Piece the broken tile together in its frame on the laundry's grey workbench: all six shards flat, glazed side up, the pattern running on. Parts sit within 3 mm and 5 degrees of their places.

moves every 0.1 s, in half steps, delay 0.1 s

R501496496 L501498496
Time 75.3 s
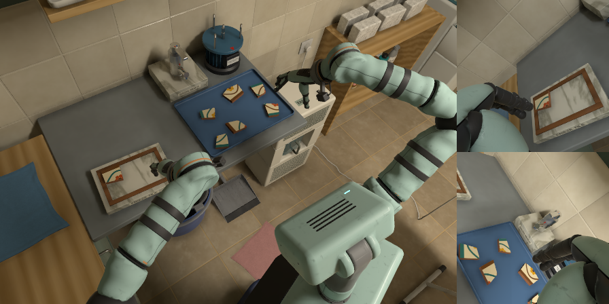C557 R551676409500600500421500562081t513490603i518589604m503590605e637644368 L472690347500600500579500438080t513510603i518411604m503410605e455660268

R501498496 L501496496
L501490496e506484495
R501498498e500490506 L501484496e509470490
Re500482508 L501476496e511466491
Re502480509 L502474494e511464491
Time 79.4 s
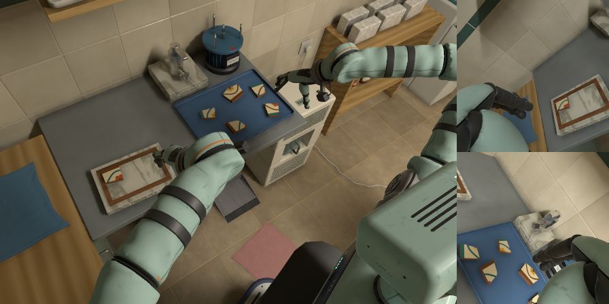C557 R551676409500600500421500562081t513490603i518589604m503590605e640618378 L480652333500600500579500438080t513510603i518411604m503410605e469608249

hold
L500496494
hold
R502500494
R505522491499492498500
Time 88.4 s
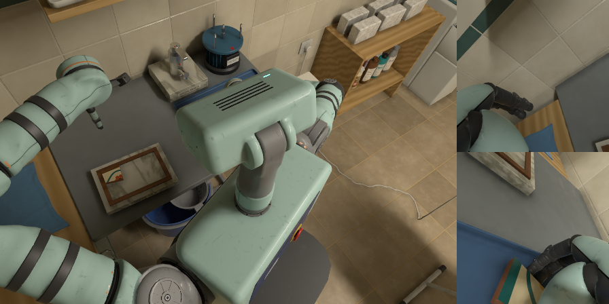C557 R490748434499600500400499498039t513514605i518566605m503566605e583688423 L423652370500600500580500440080t513510603i518411604m503410605e413608286

Rt501513498i500490499m500494499
R499494496t500508499i500493499m500495499
R501482498m500496499
R499470496
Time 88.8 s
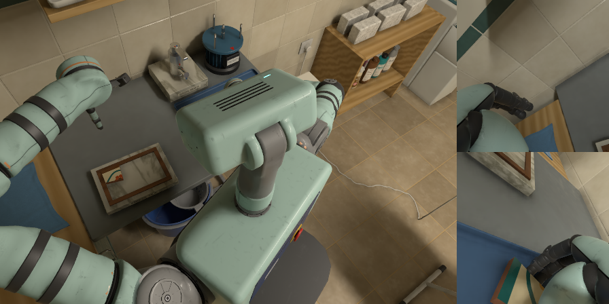C557 R490747434499600500400499498037t513515605i518564605m503564605e584687424 L423652370500600500580500440080t513510603i518411604m503410605e413608286

R492456485500498500500t500510498
R481448473500496500500
R462456451500492500500
R444468429500490500500t501511498i499493499e453530511
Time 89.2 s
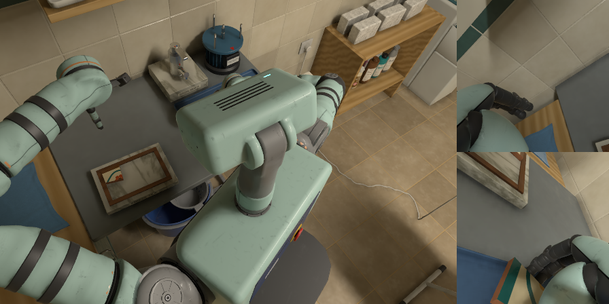C557 R487738430499600500400499496037t512515604i518564605m503564605e581684427 L423652370500600500580500440080t513510603i518411604m503410605e413608286

R432478411500488500500e433548507
R423484400500486500500t501512498e415554506
R420488397500484500500t501513498i500492499m500496499e402556500
R420492397498484501500t501514498i500491499
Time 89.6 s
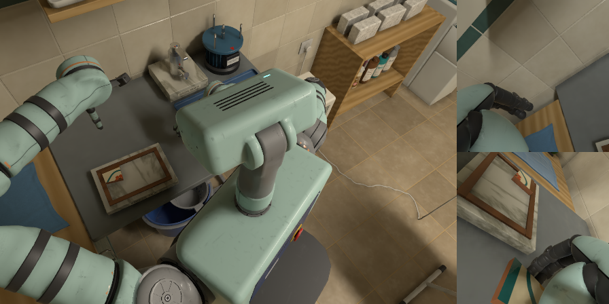C557 R468734408499600501401499484037t512515604i517564605m503564605e563696428 L423652370500600500580500440080t513510603i518411604m503410605e413608286

R422494398498484501500
R428496404500486500500m500495499
R443500423500490500500
R461504447499492502500
